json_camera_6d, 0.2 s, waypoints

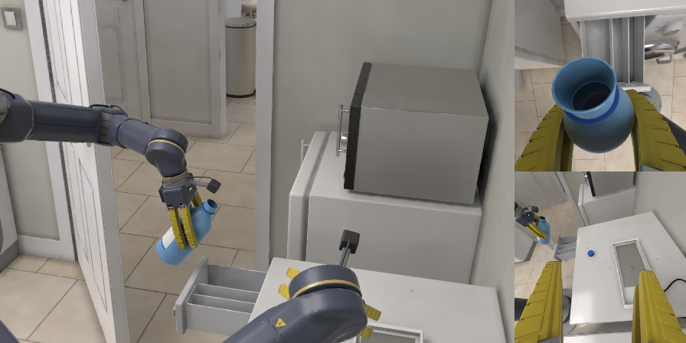R 115 209 984, 12 19 97, 89 42 -19, 110. L -157 160 1528, 23 89 39, -18 43 -88, 75. Camera 885, 1 -90 -43
{"right": {"position": [0.115, 0.209, 0.984], "rotation": [0.444, -0.888, 0.117, 0.887, 0.418, -0.195], "gripper": 0.110}, "left": {"position": [-0.157, 0.160, 1.528], "rotation": [0.956, -0.131, -0.263, -0.183, 0.433, -0.883], "gripper": 0.075}}

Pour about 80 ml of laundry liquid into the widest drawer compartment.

{"right": {"position": [0.115, 0.209, 0.983], "rotation": [0.444, -0.888, 0.116, 0.887, 0.418, -0.194], "gripper": 0.110}, "left": {"position": [-0.157, 0.159, 1.527], "rotation": [0.957, -0.127, -0.261, -0.184, 0.433, -0.883], "gripper": 0.065}}
